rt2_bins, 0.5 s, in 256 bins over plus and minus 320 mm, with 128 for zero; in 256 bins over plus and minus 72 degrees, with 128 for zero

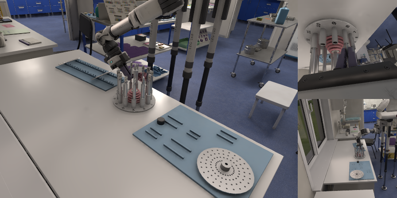R 537 88 89, -20 62 -76, -95 -31 -1, 7. Base. Camera 1138 751 529, -64 -56 -53, -69 72 7

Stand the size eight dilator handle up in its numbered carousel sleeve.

0 128 128 125 128 128 128 216 128 128 128
